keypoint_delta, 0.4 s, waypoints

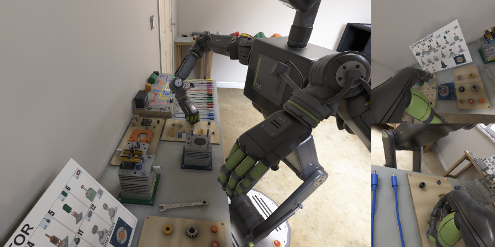R 48 647 956, 2 100 -3, 68 -3 -73, 0, tips 18 36 105, 19 55 108, 6 44 67, -10 40 59, -21 39 54. L 133 313 292, 0 100 0, 94 0 34, 96, tips 15 12 123, 21 -106 124, 4 -106 125, -13 -107 122, -28 -104 102. Base. Camera 652, 1 56 83, 100 -2 0

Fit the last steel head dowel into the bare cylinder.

R499485501t500502499i501495497m500501497r500501498l500501498 L500500500 B500500500
